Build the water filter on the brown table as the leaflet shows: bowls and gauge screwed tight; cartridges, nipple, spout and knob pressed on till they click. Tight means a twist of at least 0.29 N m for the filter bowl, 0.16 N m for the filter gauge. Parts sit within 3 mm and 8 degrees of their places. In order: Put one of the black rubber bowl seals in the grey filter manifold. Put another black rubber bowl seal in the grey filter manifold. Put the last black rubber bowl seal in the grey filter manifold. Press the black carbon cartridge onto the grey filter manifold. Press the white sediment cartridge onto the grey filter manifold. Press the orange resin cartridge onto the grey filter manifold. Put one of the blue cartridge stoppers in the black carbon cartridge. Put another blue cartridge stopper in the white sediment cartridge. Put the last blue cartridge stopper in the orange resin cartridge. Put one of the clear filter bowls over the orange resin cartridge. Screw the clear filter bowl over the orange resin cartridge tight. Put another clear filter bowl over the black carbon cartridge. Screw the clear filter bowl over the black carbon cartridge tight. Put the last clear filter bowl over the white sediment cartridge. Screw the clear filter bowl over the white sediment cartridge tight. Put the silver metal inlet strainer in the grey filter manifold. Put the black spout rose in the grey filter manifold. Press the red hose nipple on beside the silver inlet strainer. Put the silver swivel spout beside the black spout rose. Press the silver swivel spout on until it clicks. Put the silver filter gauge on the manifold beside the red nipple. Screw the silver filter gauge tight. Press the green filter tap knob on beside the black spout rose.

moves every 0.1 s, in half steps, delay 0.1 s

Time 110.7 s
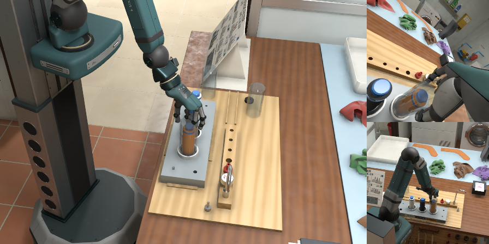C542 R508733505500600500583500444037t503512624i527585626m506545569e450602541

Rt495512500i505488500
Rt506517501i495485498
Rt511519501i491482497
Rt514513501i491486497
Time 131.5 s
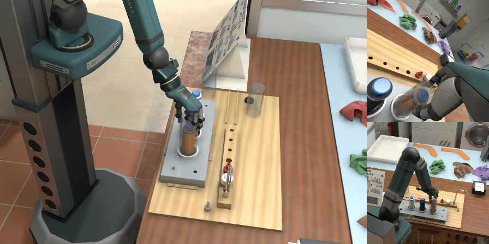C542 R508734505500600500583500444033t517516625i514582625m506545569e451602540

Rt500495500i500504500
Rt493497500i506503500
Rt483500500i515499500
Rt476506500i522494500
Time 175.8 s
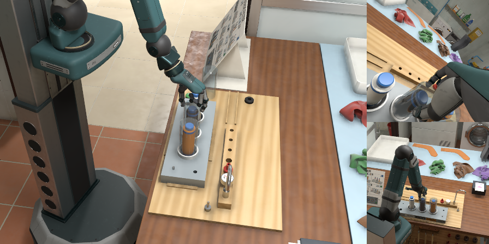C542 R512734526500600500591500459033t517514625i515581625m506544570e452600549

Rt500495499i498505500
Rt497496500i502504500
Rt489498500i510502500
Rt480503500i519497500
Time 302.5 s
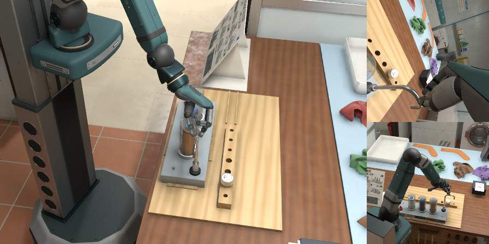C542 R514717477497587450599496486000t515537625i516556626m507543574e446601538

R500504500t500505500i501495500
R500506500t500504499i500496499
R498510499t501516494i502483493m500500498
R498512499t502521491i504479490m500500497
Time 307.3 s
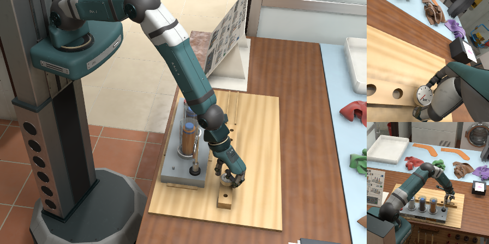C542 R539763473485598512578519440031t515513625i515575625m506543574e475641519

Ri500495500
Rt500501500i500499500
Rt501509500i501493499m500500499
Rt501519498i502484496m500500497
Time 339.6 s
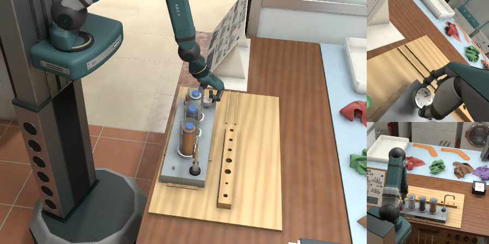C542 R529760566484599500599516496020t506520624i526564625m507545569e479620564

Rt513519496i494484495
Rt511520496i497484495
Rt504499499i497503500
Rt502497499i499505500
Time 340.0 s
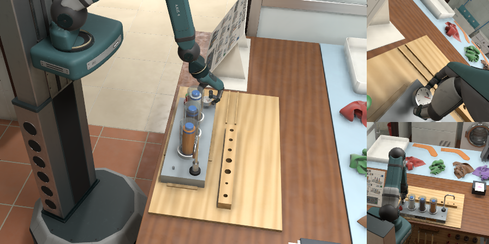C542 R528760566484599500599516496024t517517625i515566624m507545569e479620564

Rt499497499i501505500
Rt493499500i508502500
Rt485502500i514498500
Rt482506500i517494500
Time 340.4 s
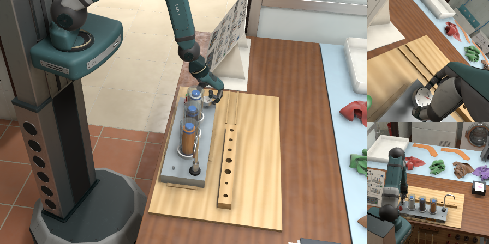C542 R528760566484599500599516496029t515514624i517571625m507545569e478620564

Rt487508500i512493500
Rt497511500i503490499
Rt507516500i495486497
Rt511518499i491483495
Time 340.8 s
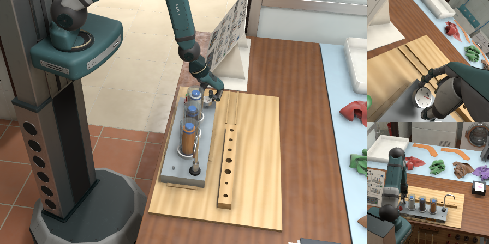C542 R528760566484599500599516496018t498521624i534564625m507545569e478620564

Rt513512500i491486496
Rt514512499i491486495
Ri490486495
Rt515513497i491486494
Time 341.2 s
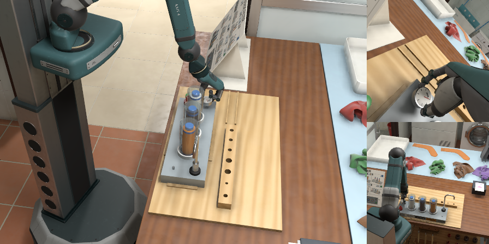C542 R528759566484599500599516496016t502523625i531562625m507545569e478620564

Rt515514497i491486494
Rt516516496i492486494
Rt515517496i493485494
Rt513518496i494485495
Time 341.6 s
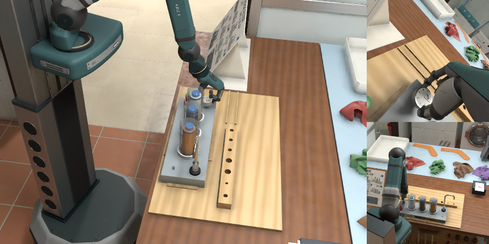C542 R528760566484599500599516496021t508519625i524565625m507545569e478620564

R498500499t511520496
Rt505500499i496502500
Rt503497499i498505500
Ri500505500
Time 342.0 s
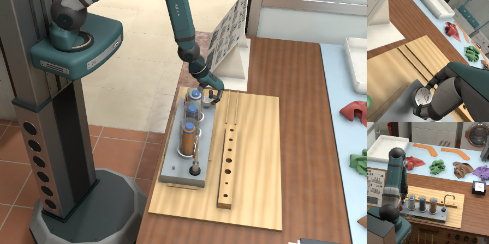C542 R528760566484599500599516496024t516517625i516566625m507545569e478620564

Rt496498500i505503500
Rt488501500i512500500
Rt483505500i517496500
Rt484507500i515494500
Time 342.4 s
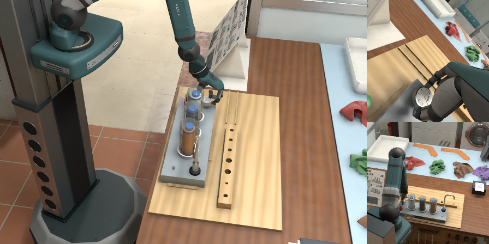C542 R528760566484599500599516496029t512514624i520571625m507545569e478620564

Rt493509500i507491499
Rt503514500i497487498
Rt510518499i491483496
Rt514513500i491485496
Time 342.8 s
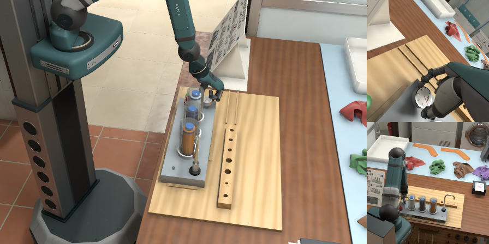C542 R528760566484599500599516496016t499523624i534562624m507545569e478620564

hold
Rt514512499i491486495
Rt514513498i490486494
Rt515514497i490486494
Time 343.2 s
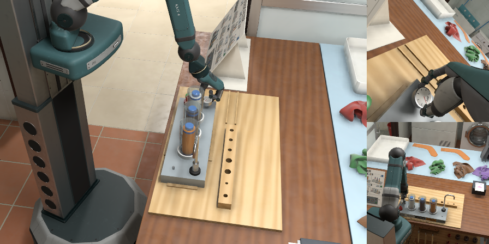C542 R528760566484599500599516496016t502523625i532562625m507545569e478620564

Rt516515497i491486494
Rt515517496i492485494
Rt514518496i493485495
hold
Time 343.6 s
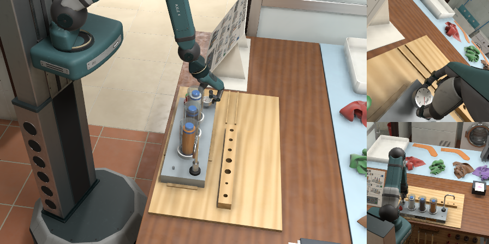C542 R528760566484599500599516496023t510518625i522565625m507545569e479620564

Rt505501499i496501500
Rt503499499i498504500
Rt502497499i499505500
Rt499498500i502504500
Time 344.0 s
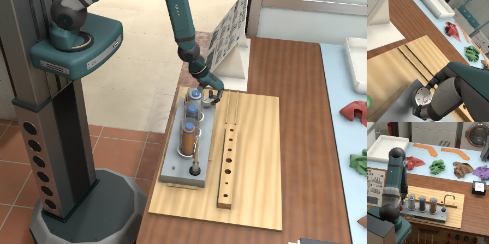C542 R528760566484599500599516496026t516516625i515568625m507545569e478620564

Rt491500500i509501500
Rt484503500i515497500
Rt482507500i517493500
Rt489508500i510492499
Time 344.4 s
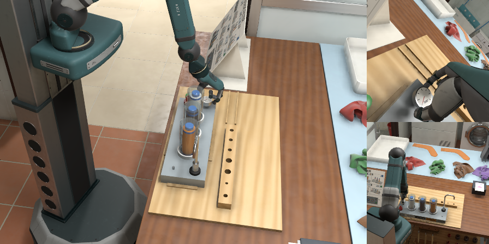C542 R528760566484599500599516496028t509515624i524571625m507545569e478620564

Rt499512500i501489498
Rt508516499i493485496
Rt512517498i491483495
Rt514512500i492486496
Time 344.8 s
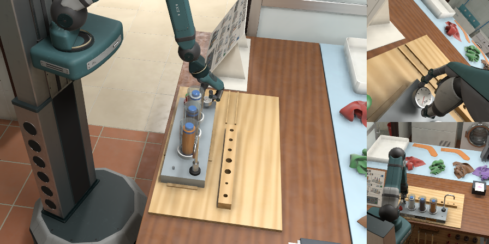C542 R528760566484599500599516496014t500524624i533562624m507545569e478620564

Rt514511499i491486495
Rt515512499i490486495
Rt515513497i490486494
Rt515514497i490486494
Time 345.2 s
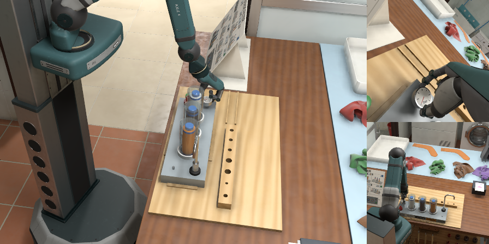C542 R528760566484599500599516496018t503522625i529563625m507545569e478620564

Rt516516496
Rt515517496i493485494
Rt514519496i495485495
hold
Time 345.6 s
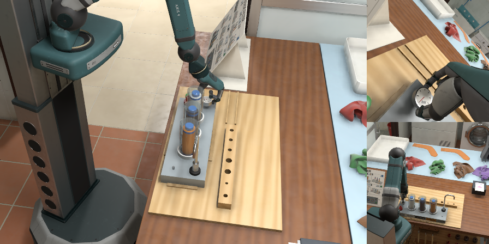C542 R528760566485599500599516496023t511517625i519565625m507545569e479620564

Rt505500499i497503500
Rt503497499i498505500
Rt501497499i500505500
Rt495498500i506503500
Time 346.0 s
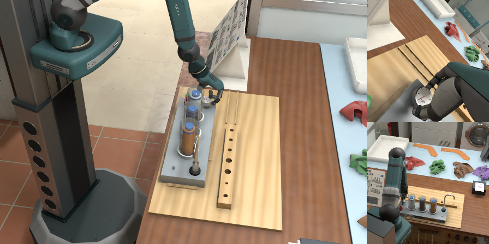C542 R528760566484599500599516496028t517515624i515569625m507545569e478620564

Rt487502500i514499500
Rt482506500i517495500
Rt485508500i513493500
Rt495510500i505490499
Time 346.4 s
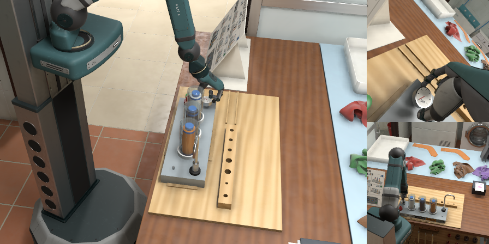C542 R528760566484599500599516496025t502517624i530568625m507545569e478620564

Rt505514500i496486498
Rt511517499i491483496
Rt514512500
Rt513512499i491486495
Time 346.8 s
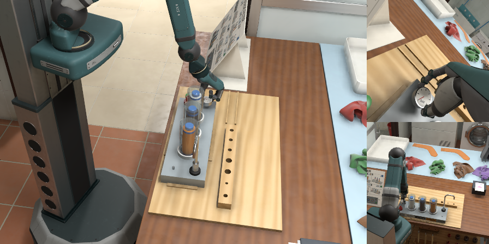C542 R528760566484599500599516496015t500524625i533562625m507545569e478620564

Rt514512498i491486494
Rt514513498i490486494
Rt515514497i490486494
Rt516515497i491486494
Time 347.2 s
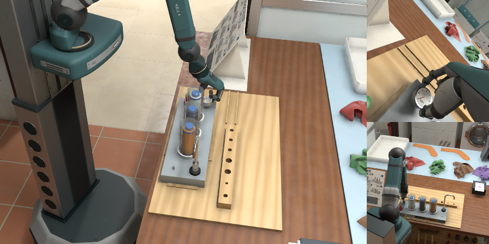C542 R528760566484599500599516496019t504520625i528563625m507545569e479620564

Rt515517496i492485494
Rt514519496
Ri497484495
R498500499t505501499i497501500
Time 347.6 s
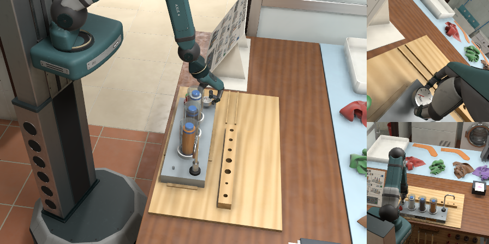C542 R528760566484599500599516496024t514517625i517566625m507545569e479620564

Rt503498499i498504500
Rt502497500i499505500
Rt497498500i503504500
Rt490500500i511501500
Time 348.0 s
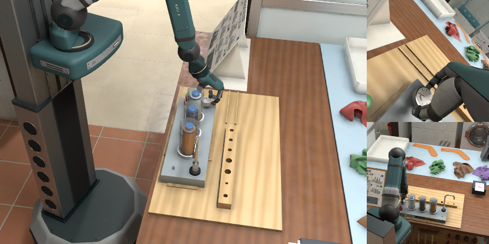C542 R528760566484599500599516496029t517514625i516571625m507545569e479620564

Rt483504500i516496500
Rt483507500i516493500
Rt490509500i508492499
Rt501513500i499488498
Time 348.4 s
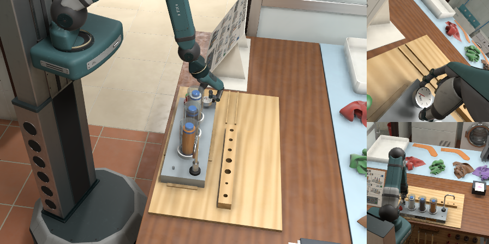C542 R528760566484599500599516496023t499518625i533566625m507545569e478620564

Rt510517499i492484496
Rt512517498i491483495
Rt514512499i491486495
Rt514511499i491486495
Rt515511498i490486494
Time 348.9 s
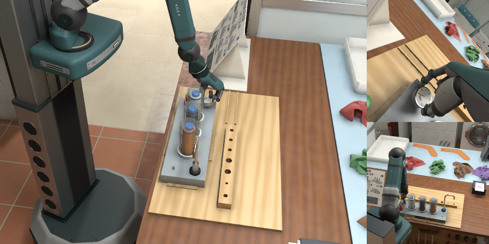C542 R528760566484599500599516496014t500525624i533562625m507545569e479620564

Rt515513497i490486494
Rt516514497i491486494
Rt515516496i492486494
Rt514518496i494485495
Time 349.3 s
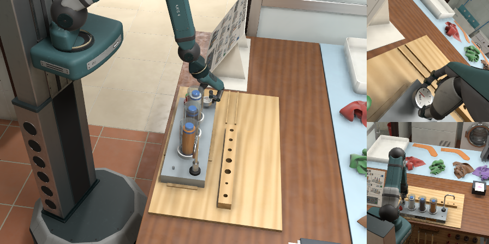C542 R528760566484599500599516496021t506519624i524565625m507545569e479620564

Rt513519496i496484495
Rt511520496
Rt504499499i498503500
Rt502496499i498505500
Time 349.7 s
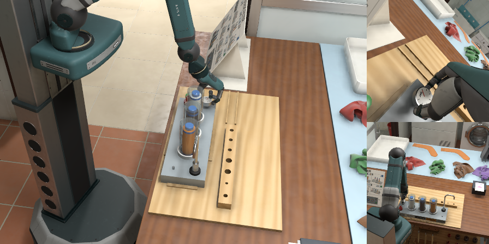C542 R528760566484599500599516496024t516517625i516566625m507545569e479620564

Rt499497499i501505500
Rt493499500i508502500
Rt485503500i514498500
Rt482506500i517494500
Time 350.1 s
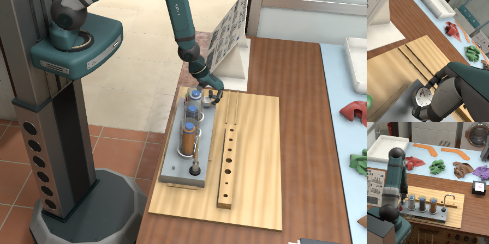C542 R528760566484599500599516496030t515514624i518571625m507545569e479620564

Rt487508500i512493500
Rt497511500i503490499
Rt507515500i494485497
Rt511517499i490483495
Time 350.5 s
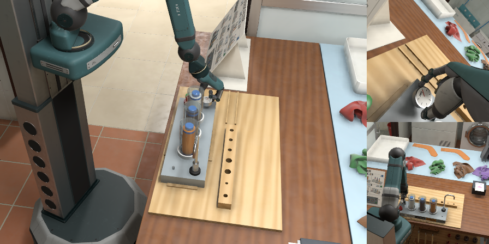C542 R528760566484599500599516496018t498522624i534564625m507545569e478620564

Rt513512499i491485495
Rt513512499i491486495
Rt514512499
Rt515513498i491486494
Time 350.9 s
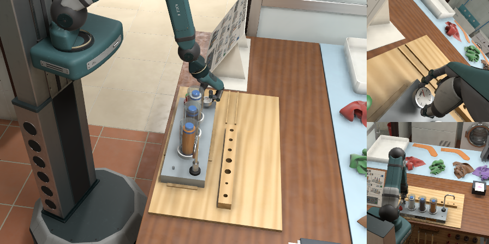C542 R528760566484599500599516496016t501523624i531562625m507545569e479620564

Rt515514497i491486494
Rt516515497i491486494
Rt515517496i492485494
Rt514518496i494484495
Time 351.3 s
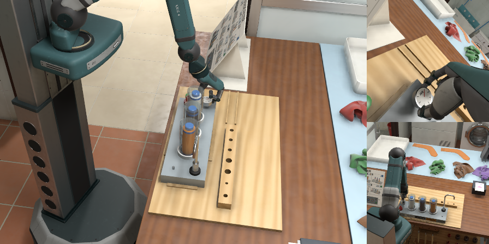C542 R528760566484599500599516496021t508519625i524565625m507545569e479620564

hold
R498500499t505500499i497502500
Rt503497499i499505500
Rt501497500
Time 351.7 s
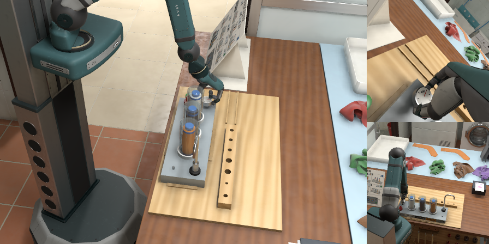C542 R528760566484599500599516496024t516517625i516567625m507545569e479620564

Rt496498500i505503500
Rt488501500i512499500
Rt483505500i517495500
Rt484507500i515494500
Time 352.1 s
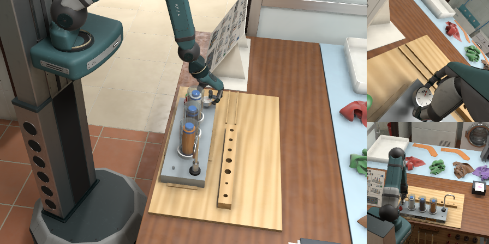C542 R528760566484599500599516496029t513514624i521571625m507545569e479620564

Rt492509500i506492499
Rt503514500i497487498
Rt510518499i491483496
Rt514513499
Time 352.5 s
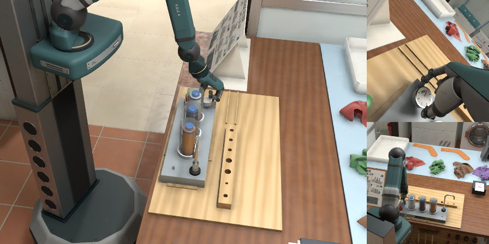C542 R528760566484599500599516496016t499523625i533563625m507545569e479620564

Ri491486495
Rt514512498i491486494
Rt514512498i490486494
Rt515514497i491486494
